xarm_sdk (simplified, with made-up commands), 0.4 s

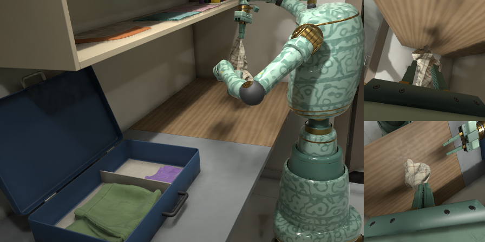R 415 -149 400, 4 31 -95, 28 91 31, 2. L 400 60 220, 0 -87 -50, 100 0 -1, 36. Base. Camera -53 1706 748, 39 -83 -39, -92 -38 -9
right.set_servo_cartesian([414.8, -148.9, 399.7, 162.1, -2.7, 163.6])
right.set_gripper_position(17)
left.set_servo_cartesian([399.8, 60.3, 219.9, -179.4, 60.2, 90.7])
left.set_gripper_position(277)
base.move(0.0, 0.0, 0.0)

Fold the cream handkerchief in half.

right.set_servo_cartesian([415.6, -153.6, 398.0, 162.0, -8.2, 147.9])
right.set_gripper_position(40)
left.set_servo_cartesian([396.7, 54.1, 217.3, -179.7, 60.9, 90.7])
base.move(0.0, -0.1, 0.0)
